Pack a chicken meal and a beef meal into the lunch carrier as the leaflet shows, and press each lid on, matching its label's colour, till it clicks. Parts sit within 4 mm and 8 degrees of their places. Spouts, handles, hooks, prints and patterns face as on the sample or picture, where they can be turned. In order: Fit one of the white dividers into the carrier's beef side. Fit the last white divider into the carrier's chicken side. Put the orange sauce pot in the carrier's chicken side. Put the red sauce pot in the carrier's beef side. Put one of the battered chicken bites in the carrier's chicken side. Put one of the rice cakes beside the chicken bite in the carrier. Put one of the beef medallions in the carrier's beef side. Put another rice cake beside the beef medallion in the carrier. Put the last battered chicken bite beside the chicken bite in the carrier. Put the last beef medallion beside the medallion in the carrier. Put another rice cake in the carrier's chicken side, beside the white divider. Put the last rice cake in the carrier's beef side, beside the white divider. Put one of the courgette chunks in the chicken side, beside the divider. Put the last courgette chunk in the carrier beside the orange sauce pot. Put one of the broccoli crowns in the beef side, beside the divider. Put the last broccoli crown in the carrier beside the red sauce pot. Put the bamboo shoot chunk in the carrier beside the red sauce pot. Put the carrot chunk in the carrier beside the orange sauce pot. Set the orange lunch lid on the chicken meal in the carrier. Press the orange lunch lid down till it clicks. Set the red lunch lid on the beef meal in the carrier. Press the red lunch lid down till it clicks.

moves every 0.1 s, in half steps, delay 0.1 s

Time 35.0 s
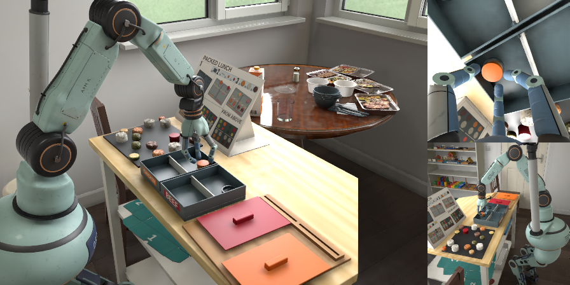C526 R487669565509599495411511544039t500455647i516509647m484509647e438547524

R469448559
R457468584501500503500
R449490601
R447500608503500502500
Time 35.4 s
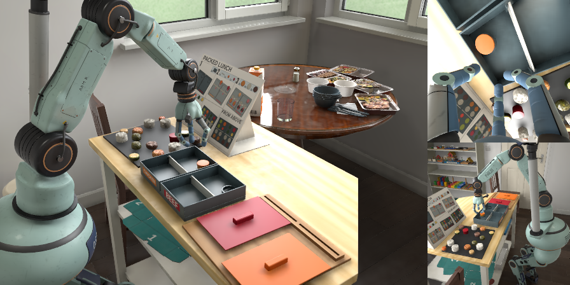C526 R479660579508600494411510544039t500455647i517509647m484509647e434545526

R446502610503500502500
R446504610502500504500
R446508610502500504500
R447516604503500502500
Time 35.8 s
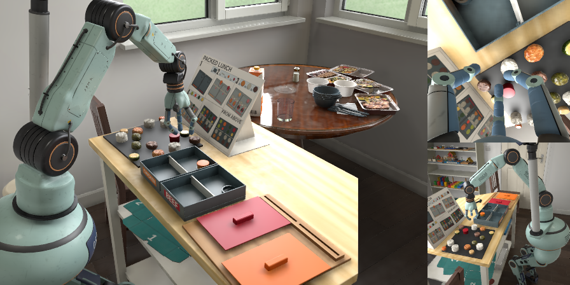C526 R467661604506600495410508544039t500455647i517509647m484509647e432551538

R454526594503500502500
R465538568503500502500
R482542539503500502500
R493528515
